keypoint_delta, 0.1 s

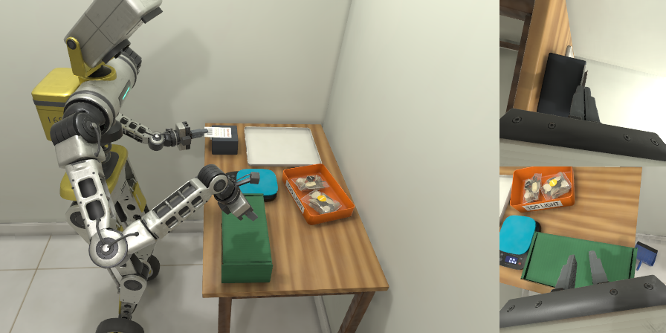R 56 790 754, 51 82 26, 44 0 -90, 23. L -131 893 1309, 89 3 45, 3 -100 1, 0. Base. Camera 971, 4 63 77, 100 -7 0

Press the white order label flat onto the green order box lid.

R500500500 L496463495502502496502502496
